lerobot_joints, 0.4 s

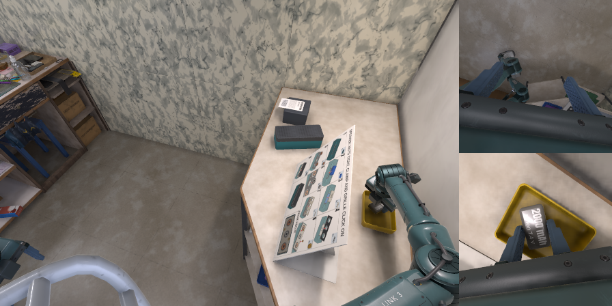R joints 100 84 -118 62 84 -67 -117, 370 -726 41, 4 -29 -96, -99 -17 1, 37. L joints 67 73 -46 120 95 -112 -68, 361 335 195, 0 0 -100, 91 -41 0, 100. Torso joints 341. Base. Camera 53 -150 830, 66 -12 -74, -24 -97 -6
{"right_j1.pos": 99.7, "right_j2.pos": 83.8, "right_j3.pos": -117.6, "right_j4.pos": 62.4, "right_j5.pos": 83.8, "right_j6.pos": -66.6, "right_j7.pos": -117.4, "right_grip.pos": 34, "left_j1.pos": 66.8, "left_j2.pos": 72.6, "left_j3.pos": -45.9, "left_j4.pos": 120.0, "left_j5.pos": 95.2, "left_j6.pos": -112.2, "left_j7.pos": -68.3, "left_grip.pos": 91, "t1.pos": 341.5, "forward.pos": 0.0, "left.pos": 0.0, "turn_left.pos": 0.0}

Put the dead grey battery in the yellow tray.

{"right_j1.pos": 98.2, "right_j2.pos": 82.7, "right_j3.pos": -119.7, "right_j4.pos": 61.3, "right_j5.pos": 85.7, "right_j6.pos": -63.6, "right_j7.pos": -117.2, "right_grip.pos": 29, "left_j1.pos": 67.0, "left_j2.pos": 72.4, "left_j3.pos": -45.9, "left_j4.pos": 119.9, "left_j5.pos": 95.2, "left_j6.pos": -112.5, "left_j7.pos": -68.2, "left_grip.pos": 91, "t1.pos": 340.2, "forward.pos": -0.1, "left.pos": -0.1, "turn_left.pos": 0.0}
